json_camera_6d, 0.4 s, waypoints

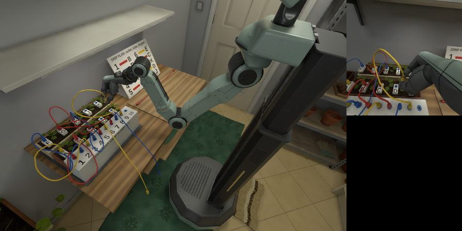R -332 -79 832, -42 84 35, -73 -54 42, 0, tips 20 42 149, 22 68 150, 8 54 76, -13 52 68. Base. Camera 1613, 9 -69 -72
{"arm": {"position": [-0.332, -0.079, 0.832], "rotation": [-0.542, 0.075, -0.837, -0.730, -0.536, 0.425], "gripper": 0.000, "thumb": [0.020, 0.042, 0.149], "index": [0.022, 0.068, 0.150], "middle": [0.008, 0.054, 0.076], "ring": [-0.013, 0.052, 0.068]}, "base": [0.000, 0.000, 0.000]}

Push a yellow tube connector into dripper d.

{"arm": {"position": [-0.355, -0.058, 0.882], "rotation": [-0.545, 0.075, -0.835, -0.729, -0.536, 0.427], "gripper": 0.000, "thumb": [0.021, 0.056, 0.145], "index": [0.025, 0.055, 0.145], "middle": [0.008, 0.054, 0.076], "ring": [-0.013, 0.051, 0.068]}, "base": [-0.001, 0.000, 0.000]}
